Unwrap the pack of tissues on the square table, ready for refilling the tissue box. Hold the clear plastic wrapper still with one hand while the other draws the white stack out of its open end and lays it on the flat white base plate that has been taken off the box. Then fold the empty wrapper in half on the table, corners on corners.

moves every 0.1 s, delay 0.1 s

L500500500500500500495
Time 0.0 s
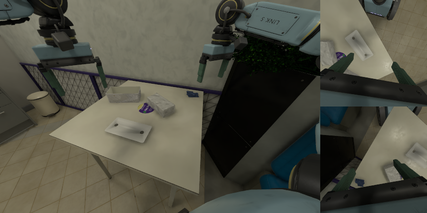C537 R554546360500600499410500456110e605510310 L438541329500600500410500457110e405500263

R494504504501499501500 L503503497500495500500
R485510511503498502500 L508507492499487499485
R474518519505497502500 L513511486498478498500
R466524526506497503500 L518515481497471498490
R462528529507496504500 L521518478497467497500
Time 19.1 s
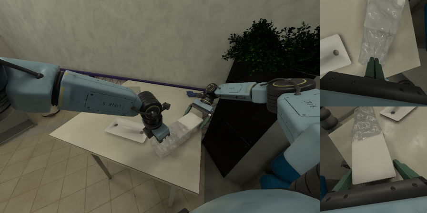C537 R545613359451578460437500578109e602540318 L499601324516598513562500422002e435514280

R489503491517500479500e506483495
R489505491517500479500e499485500
R489508491517501479500 Le502497499
R489508491516501480500
R491506493513500484500e489497508
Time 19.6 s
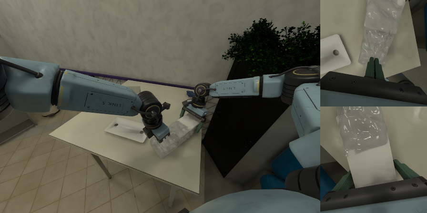C537 R539616354485598488438500578109e600531319 L499601324516598513562500422002e435513280

R494504496510500488500e492504506
R498502499506500494500
R499501500502500498500
hold
hold
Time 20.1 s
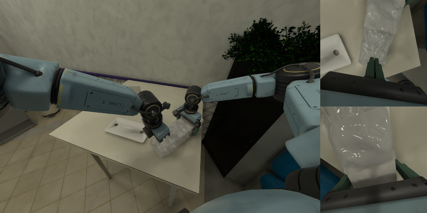C537 R537617353500600501437499578109e598532321 L499601324516598513562500422002e435513280

hold
R500500500500500500497
R500500500500500500496
hold
R500500500500500500497
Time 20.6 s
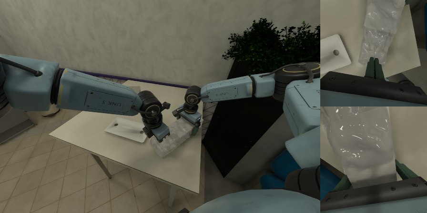C537 R537617353500600500437500578105e598532321 L499601324516598513562500422002e435513279

hold
R500500500500500500497
hold
R500500500500500500497
hold
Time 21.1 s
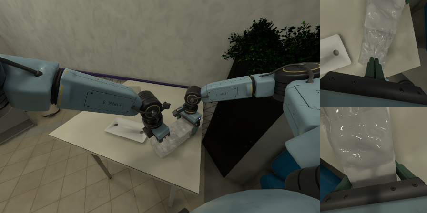C537 R537617353500600500437500578096e598532321 L499601324516598513562500422002e435513279

R500500500500500500497
hold
R500500500500500500497
hold
R500500500500500500497
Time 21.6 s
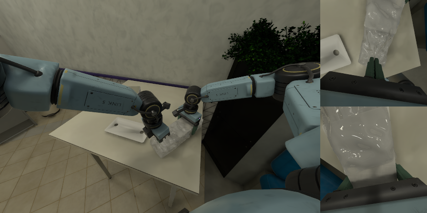C537 R537617353500600500438500578090e598532321 L499601324516598513562500422002e435513279

hold
R500500500500500500497
hold
R500500500500500500497
hold
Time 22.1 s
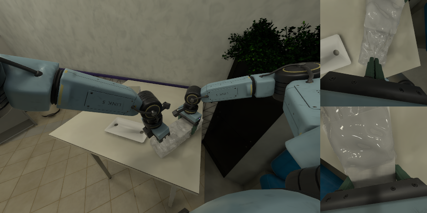C537 R537617353500600500438500578082e598532321 L499601324516598513562500422002e435513279

R500500500500500500497
hold
R500500500500500500497
hold
R505499503
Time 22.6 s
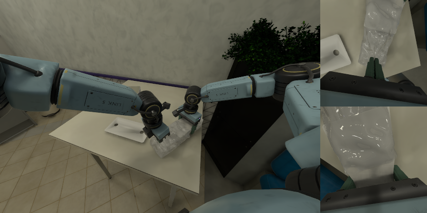C537 R537617353500600500437500578078e598532321 L499601324516598513562500422002e435513279

R511498508
R519497515
R525495521
R529493524
R529491524
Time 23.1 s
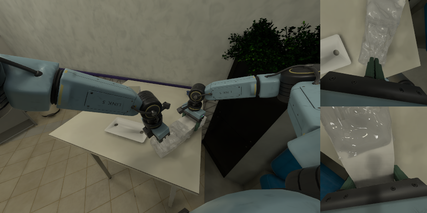C537 R546615360500600500437500578078e602533318 L499601324516598513562500422002e435513279

R521479520500501500500
R509462516500503500500e502489498
R494453510500506500500e496484502
R482453505500508499500e490483506
R468466500500511499500e482484511
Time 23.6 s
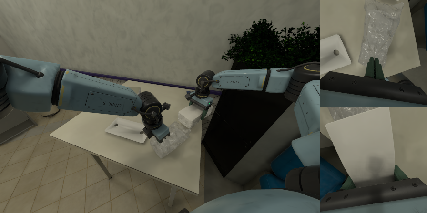C537 R551600368500600500442500582078e602528318 L499602324516598513562500422002e435513280

R454482496500515500500
R447494493500517500500
R445498492500517500500
R446499492500517501500
R445499492500516501500
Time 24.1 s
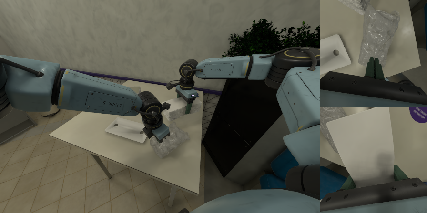C537 R526592366501600500467500595078e585523327 L499601324516598513562500422002e435513280

R446499491500516500500e457493514
R445500490500516500500e454494512
R446500489500516501500e454495509
R446501489500516501500
R446501489500516501500
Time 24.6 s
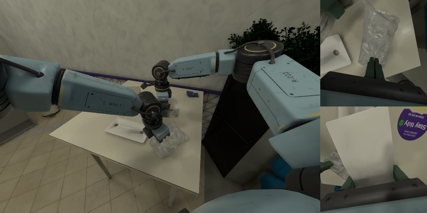C537 R497592361501600500497500600078e561520333 L499601324516598513562500422002e435513280

R446502489500516501500
R447503489500516500500
R447503489500515500500
R454509491500513501500
R466517493500509501500
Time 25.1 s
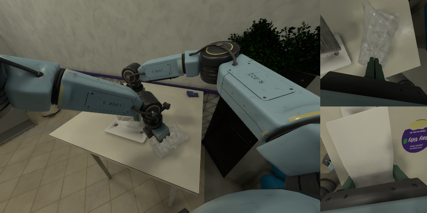C537 R468594356501600500525500597078e535523332 L499601324516598513562500422002e435513280

R479525496500505501500
R489528499
R493529500501501500500
R494528500
R494525499
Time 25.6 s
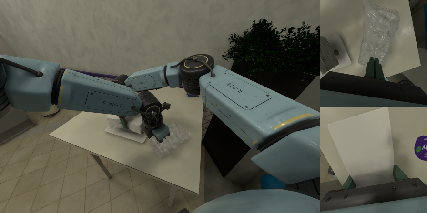C537 R459608354500600500533500595078e526532330 L499601324516598513562500422002e435513279

R495519500e493509497
R497511500500501500500e493505498
R499505500e497502499
hold
hold
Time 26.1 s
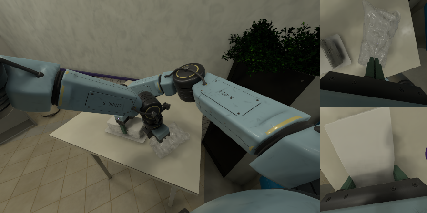C537 R457616354500600500534500594078e523536330 L499602324516598513562500422002e435513280

hold
hold
hold
hold
hold
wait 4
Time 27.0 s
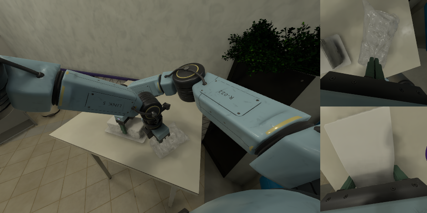C537 R457615354500600500533500594078e523536330 L499602324516598513562500422002e435513280

hold
hold
R500500500500500500532
hold
hold
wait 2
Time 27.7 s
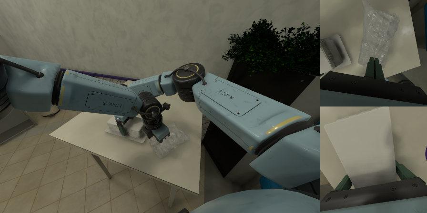C537 R457615354500600500533500594110e523536330 L499602324516598513562500422002e435513280

hold
R500499500
R500489500
R501477500
R503463500
R506456501500499501494
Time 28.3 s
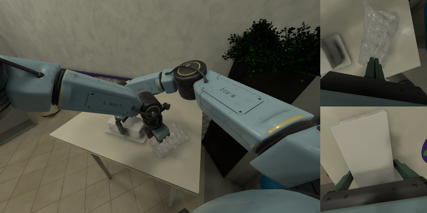C537 R457609354500600500533500594110e525530330 L499602324516598513562500422002e435513280

R519464508501494506500
R533479514502488512494
R543492518503484516500
R545497517503484516494
R545500515502484516500
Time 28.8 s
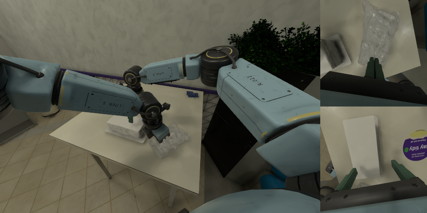C537 R472596360482598503516500599093e554526334 L499602324516598513562500422002e435513280

R545501514500484516494e564514494
R547503513499484516500e560517489 L501499501502500498500
R547504511499484517494e556521485 L502498502505500494500
R547504508498484517500 L504496503507500491500
R547505505497484516494 L505495504509500489500
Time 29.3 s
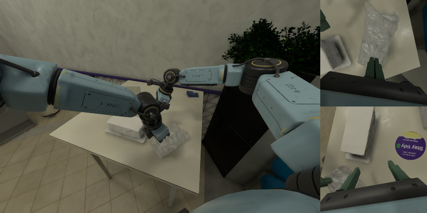C537 R497596366453588493487501599081e586535328 L500601325522596518562500422002e432512279

R548507502496483516500 L505494505510500487500
R548508499495483516494 L505494504510500486500
R547509495494484516500 L506494504510500487500e490494496
R548510490494484515494 L505494504510500487500e487500497
R548511486493484514500 L506494503510500487500e480512499
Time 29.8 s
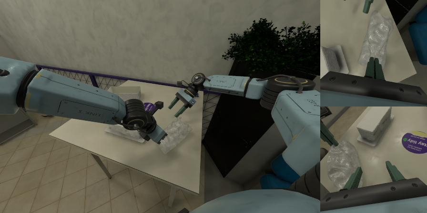C537 R523600365435569469459501591063e598545321 L503597327543583534562500422002e425509276

R546512484492484513494 L506494503510500487500e470527499
R538510486493486512500 L505494503509500489500e469535499
R530508488495489509494 L503495503507500491500
R516504493497494505500 L501496503504500495500
R505502497
